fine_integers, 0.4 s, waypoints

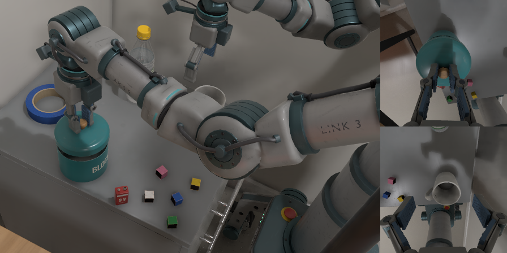R 451 -43 175, 0 0 -100, 0 -100 0, 96. L 590 211 143, -1 1 -100, -29 -96 0, 19. Camera 241 660 800, 18 -64 -75, -89 -43 15
45060,-4321,17541,31395,-5,-37,9600,58993,21066,14273,-31031,4611,178,1864

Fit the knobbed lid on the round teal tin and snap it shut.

45057,-4308,17541,31405,-5,-20,9600,58997,21052,12945,-31025,4611,186,0
